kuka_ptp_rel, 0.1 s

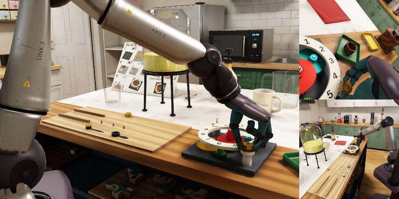R joints -31 20 -29 102 -10 27 33, 579 32 71, 0 1 -100, 95 -32 -1, 19, tips 14 28 124, 23 63 125, 6 62 125, -10 42 56, -22 42 51. Torso joints 613. Base. Camera 188 -543 359, 24 94 -25, 97 -26 -3

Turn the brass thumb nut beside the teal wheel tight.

PTP_REL {A1 -3.05, A2 3.30, A3 -3.38, A4 -2.80, A5 0.43, A6 6.12, A7 9.30}
GRIP(3.6)
